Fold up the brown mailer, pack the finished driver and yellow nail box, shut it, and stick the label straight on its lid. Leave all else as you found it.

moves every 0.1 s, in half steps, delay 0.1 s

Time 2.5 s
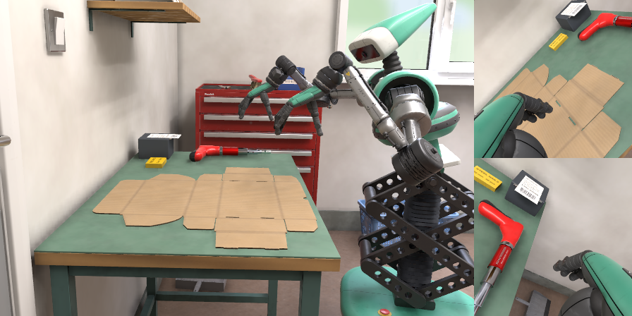C513 R523559681500600499402500521096t515488623i521606624m504606625r487607622l472604602e594542741 L551555572501600499598499479096t515512623i521394624m504394625r487393622l472396602e620565528

hold
R502492501 L502494501
R503476499e503502488 L503480499e498488503
R503458499501500503500e509494477 L503462499501500503500e501472505
R504446498e513480475 L504446498e504456505
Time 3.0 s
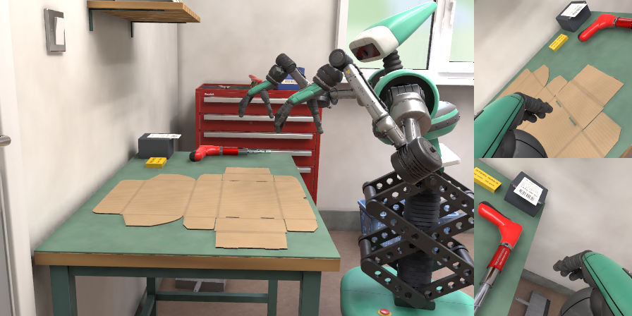C513 R523554680500600499402500521096t515488623i521606624m504606625r487607622l472604602e595541739 L551550572500600500598500479096t515512623i521394624m504394625r487393622l472396602e619563528

R505442499e511472474 L505442499e500448500
R501450498e512470477 L502448501e500450500
R497456501e512468479 L499454502e504450500
R499460502e515468483 L497460501e509454501
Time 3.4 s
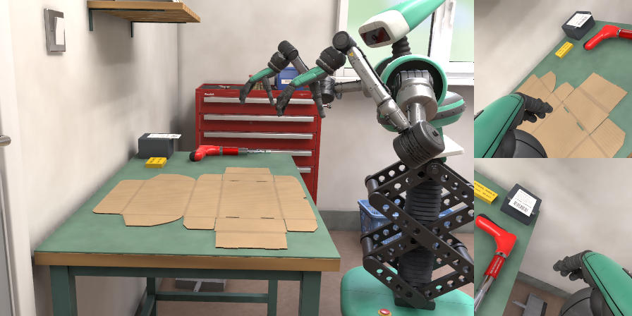C513 R524543680499600499402499521096t515488623i521606624m504606625r487607622l472604602e597535734 L551539572499600500598500479096t515512623i521394624m504394625r487393622l472396602e620552528

R500458500e513466482 L500458500e507452500
R500462500e513468482 L500460500e506456501
R500464500e513468482 L500462500e506458501
R500464500e512470479 L497462501e506458501
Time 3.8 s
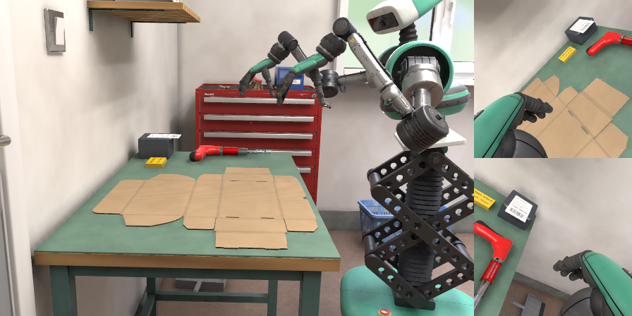C513 R524535681499600499402500522096t515488623i521606624m504606625r487607622l472604602e600528730 L551531572499600500598500479096t515512623i521394624m504394625r487393622l472396602e621542529

R498466499e513474478 L499464502e505458503
R497476501500500500500e515480479 L499474502498500499500e509464505
Re510496480 L500490500499500497500e506482506
R499502502501500498500
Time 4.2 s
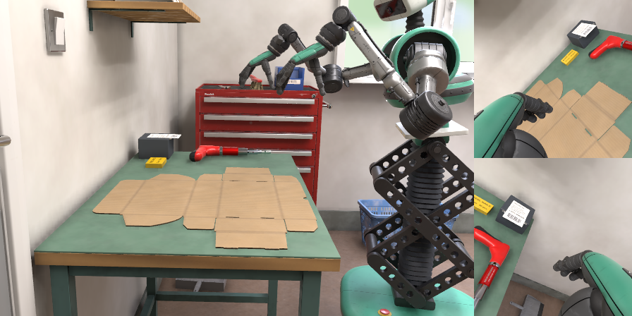C513 R524530681499600499402500521096t515488623i521606624m504606625r487607622l472604602e603524726 L551526572500600499598499479096t515512623i521394624m504394625r487393622l472396602e623535529

R500506500
R498496499500500500500
R500494500
hold
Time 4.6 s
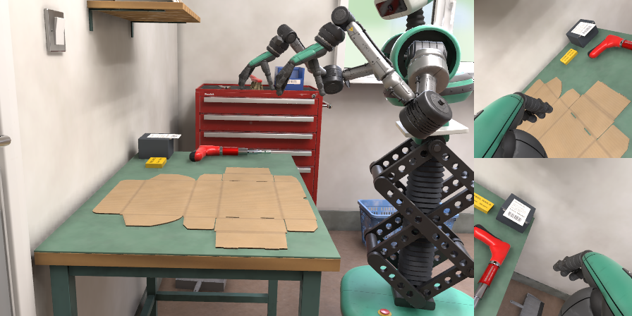C513 R523531680500600499402501521096t515488623i521606624m504606625r487607622l472604602e602525726 L551526572501600499598499479096t515512623i521394624m504394625r487393622l472396602e622536530

B500502500
L500498500 B499506500
B498512499
B497518499
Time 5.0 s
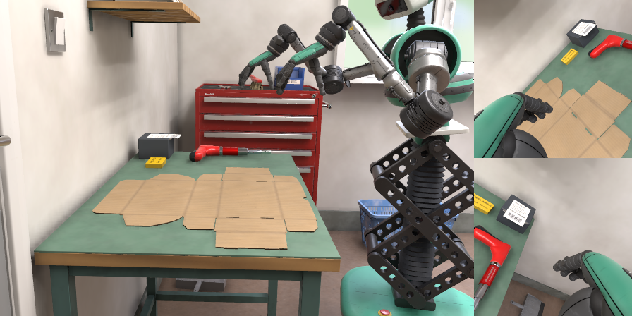C513 R523531679500600499402500521096t515488623i521606624m504606625r487607622l472604602e602525723 L550526570501600499598499479096t515512623i521394624m504394625r487393622l472396602e622535527

B496524499
B495529499
B495533498
B495538498
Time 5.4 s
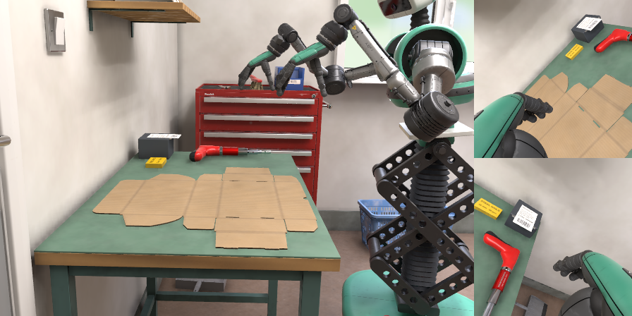C513 R523531667500600499402500522096t515488623i521606624m504606625r487607622l472604602e602525712 L550526559501600499598499478096t515512623i521394624m504394625r487393622l472396602e621535516

B494542498
B493546498
B492549497
B492553497
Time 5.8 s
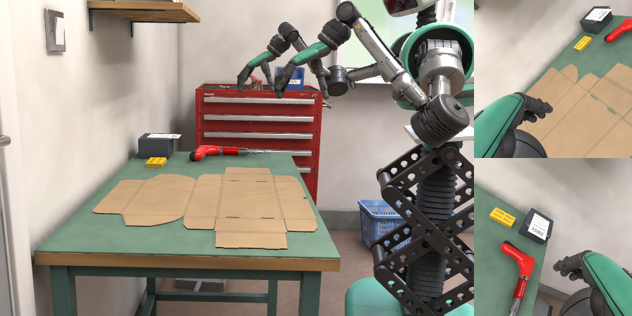C513 R522531650500600499403500522096t515488623i521606624m504606625r487607622l472604602e601525694 L548526541501600499597499478096t515512623i521394624m504394625r487393622l472396602e619535497

B492555497
B491557498
L498500499 B491558497
B491558497
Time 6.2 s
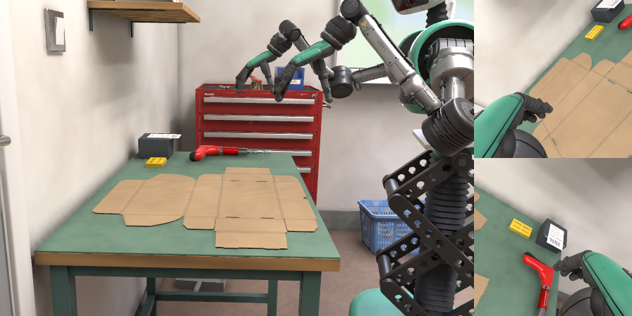C513 R520531627500600499403500523096t515488623i521606624m504606625r487607622l472604602e600525671 L545526518501600499597499477096t515512623i521394624m504394625r487393622l472396602e616535474

B491558497
B491558497
B492558497
B492556497
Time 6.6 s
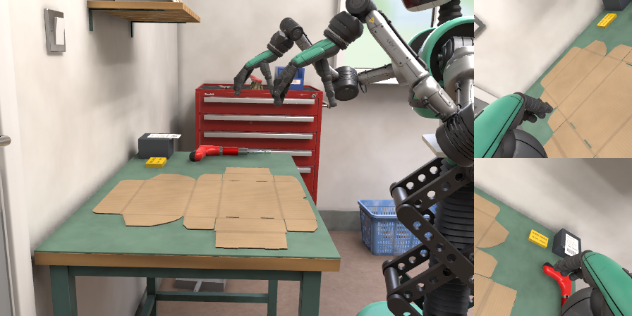C513 R519530604500600499403500524096t515488623i521606624m504606625r487607622l472604602e599525647 L543526495501600499597499476096t515512623i521394624m504394625r487393622l472396602e613535450

R500500500 B492553498
B492550498
B493547498
B493544497
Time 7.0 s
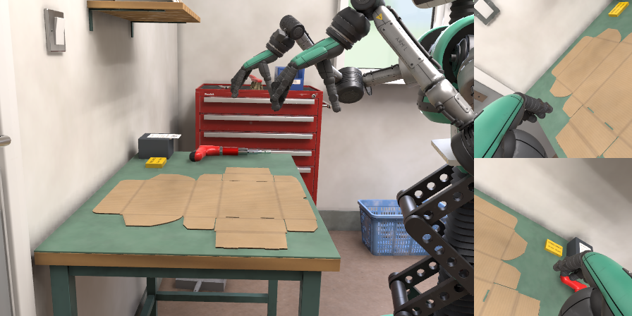C513 R517530584500600499403500525096t515488623i521606624m504606625r487607622l472604602e598525626 L541526474501600500597499475096t515512623i521394624m504394625r487393622l472396602e611535429

B494540498
B494536498
B495530499
B496525499
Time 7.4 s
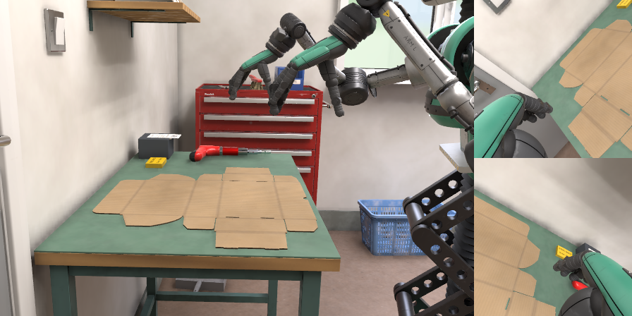C513 R516531569500600499403500525096t515488623i521606624m504606625r487607622l472604602e597525611 L539526459501600500597499475096t515512623i521394624m504394625r487393622l472396602e609535414

B497520499
B498515499
B499508500
hold
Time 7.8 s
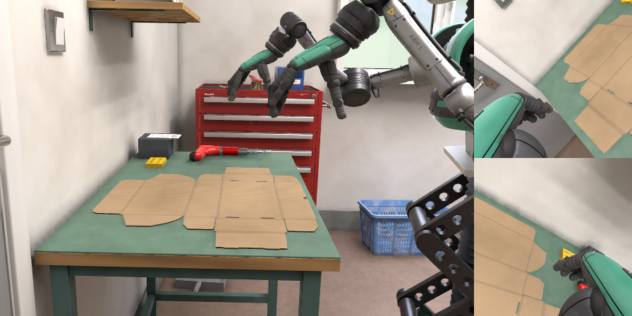C513 R515530563500600499403500525096t515488623i521606624m504606625r487607622l472604602e596525605 L538526453501600500597499475096t515512623i521394624m504394625r487393622l472396602e608535408

hold
hold
Lt509495502i500496498m500499500
Lt540471500i501488494m500489498r500496499l500499500
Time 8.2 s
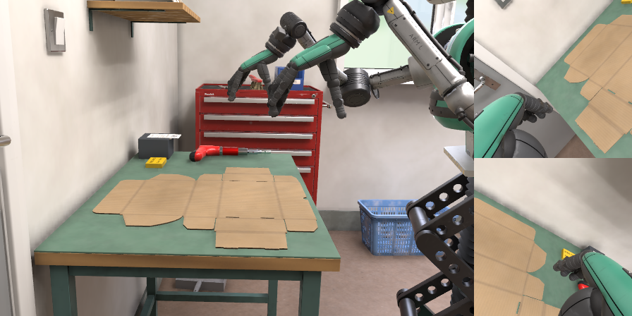C513 R515531563500600499403500525096t515488623i521606624m504606625r487607622l472604602e596525605 L538526454501600499597499475096t517511623i521394624m504394625r487393622l472396602e608535408

Lt558440485i504472483m500473493r498485494l497496497
Lt547416465i505465474m500466486r497477489l493489491
Lt505413453i505472476m500472485r496474484l490483485
Lt482441465i502487487m500484489l491486487
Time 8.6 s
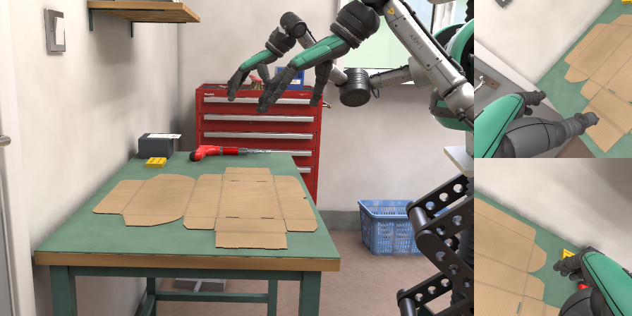C513 R515531563500600499403500525096t515488623i521606624m504606625r487607622l472604602e596525605 L538526453501600499597499475051t580426591i526362604m504358613r485370611l466388597e608535408

Li501495494m500490491r498490492
Li501497496m501493493r499492491l497496495
Lt494497499r499494493
Rt509505502i500504498m500501500 Ll499496495
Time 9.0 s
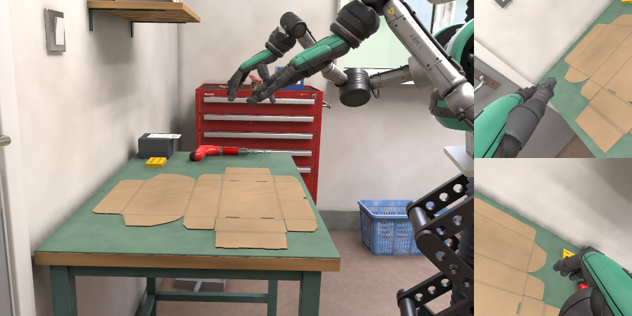C513 R515531563500600499403500525096t515488623i521606624m504606625r487607622l472604602e596525605 L538526453501600499597499475029t557397575i527360601m505347603r482357599l461382591e608535408

Rt540530500i501512494m500511498r500505499l500501499 Li500497496
Rt558560485i504528483m500526493r498515494l497504497 Lt500499499l499496495
Rt547583465i505535474m500534486r497523488l493512491
Rt505586453i505528476m501528485r496526484l489518485
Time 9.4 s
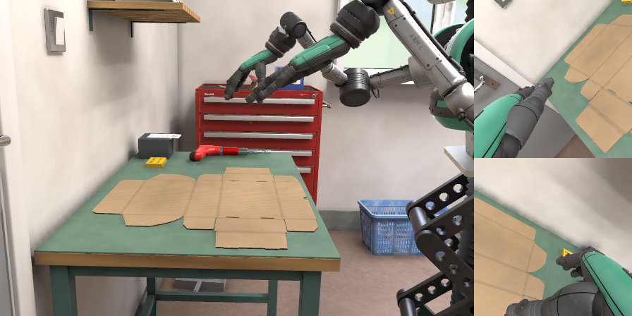C513 R515531563500600499403500525072t575544610i524629611m504632619r486621616l469607601e596525605 L538526453501600499597499475028t556396574i526360601m505347602r482356597l461380589e608535408

Rt482559465i502513487m501516488r497517488l491516485
Ri501505494m500510491r498513488l495508491 Lt501501500
Rt488509495i500503496m500507493r499508492l498503496
Rt495503499 L500500500t500500501
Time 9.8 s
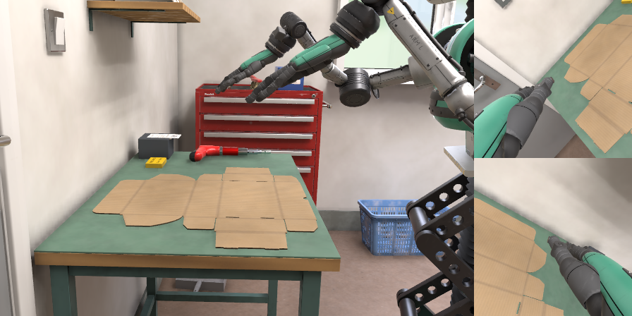C513 R515530563500600499403500525028t558602576i526640601m504651604r483643600l461622586e596525605 L538526453501600499597499475028t556396574i526360601m505347602r482356597l460380588e608535408

R501522522501492498500 L487528499499508497500
R500550554500482496500i501503496m500501499 L467566496498518496500
R501572575500476493500 L454594495496524495500
R500576582500474493500t500501499 L450600493496524495500
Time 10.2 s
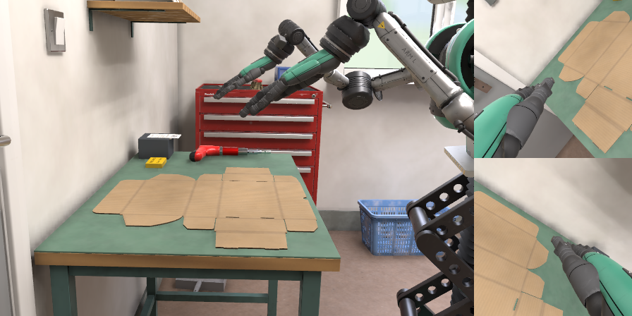C513 R515539572503600500401503515028t556603576i526640601m504653602r482645598l460623586e601529611 L532537453503600498593496465028t556396575i526360601m505347602r482356597l460380588e610539409

R499574579501474494500 L450600493497524493500
R500572577500474496500 L451598492498524496500
R500574577500474496500 L451598492498526496500
R501576580501474494500 L450600493498526496500
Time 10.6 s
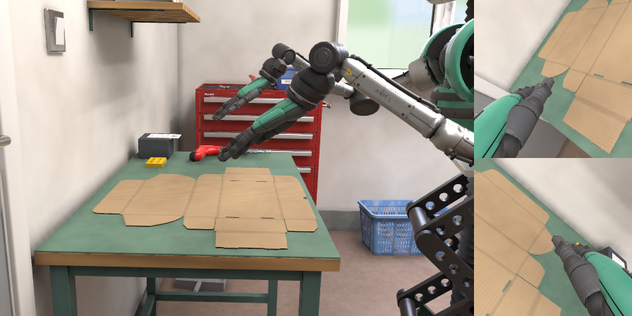C513 R515555588507600501400507496028t556604574i527640601m504653602r482645598l460623586e610534619 L522558451507600495585491449028t556396575i526360601m505347602r482356597l460380588e609541411

R501574580500474493500 L449598495496526495500
R500574577499474495500 L449598495496524495500
R500574577500474496500 L459600494497520498500
R500574577501474494500 L474604496498514499500
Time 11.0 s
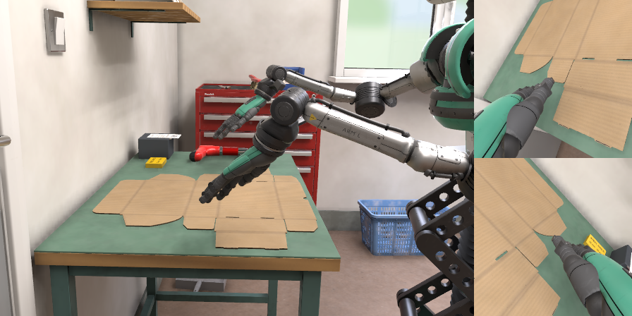C513 R515571604511599503403512477028t556604574i527640601m504653602r482645598l460623586e614536622 L513579449511599491575486435028t556396575i526360601m505347602r482356597l460380588e603543415

R501580564500480496500 L488576500
R501586540501488498500 L496534500
R502568520
R501530505502498501500
